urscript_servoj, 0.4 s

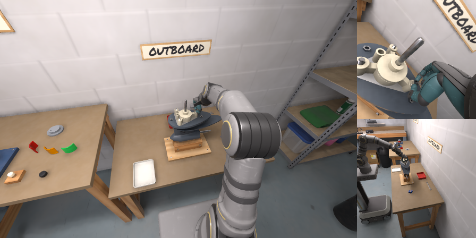R joints 17 18 5 97 13 30 -22, 565 -73 304, 0 0 -100, 100 2 0, 3, tips 15 28 89, 15 50 91, 5 37 60. Torso joints 529. Base. Head -12 44. Camera 21 141 805, 70 -15 -69, -21 -98 0
servoj([0.2893, 0.3092, 0.0866, 1.6851, 0.2263, 0.5299, -0.3917])
rq_move(246)
set_thumb([0.015, 0.028, 0.089])
set_index([0.015, 0.050, 0.091])
set_middle([0.005, 0.037, 0.060])
set_torso([0.529])
set_base([0.000, 0.000, 0.0000])
set_head([-0.2083, 0.7680])

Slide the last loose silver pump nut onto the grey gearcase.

servoj([0.3000, 0.3060, 0.0859, 1.6650, 0.2311, 0.5553, -0.4018])
rq_move(255)
set_thumb([0.015, 0.031, 0.088])
set_index([0.016, 0.046, 0.089])
set_middle([0.006, 0.037, 0.055])
set_base([0.000, 0.000, 0.0003])
set_head([-0.2070, 0.7675])
